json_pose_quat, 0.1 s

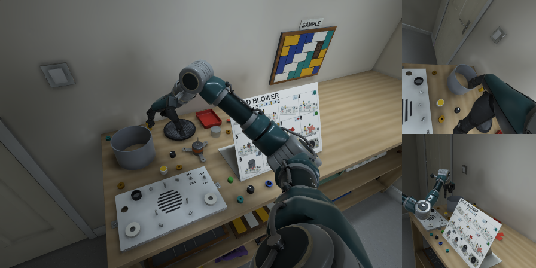R 544 -349 1095, 3 -1 -100, 93 36 2, 96, tips 15 -12 123, 23 106 124, 6 106 125, -10 40 67, -21 39 59. Base. Head -46 40. Camera 112 -67 1494, 53 -55 -65, -72 -69 0
{"arm": {"position": [0.544, -0.349, 1.095], "rotation": [0.013, 0.566, 0.824, 0.005], "gripper": 0.096, "thumb": [0.015, -0.012, 0.123], "index": [0.023, 0.106, 0.124], "middle": [0.006, 0.106, 0.125], "ring": [-0.010, 0.040, 0.067], "little": [-0.021, 0.039, 0.059]}, "base": [0.000, 0.000, 0.000], "head": [-0.806, 0.697]}

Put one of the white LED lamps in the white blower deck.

{"arm": {"position": [0.551, -0.328, 1.078], "rotation": [0.014, 0.561, 0.828, 0.013], "ring": [-0.010, 0.041, 0.067]}}
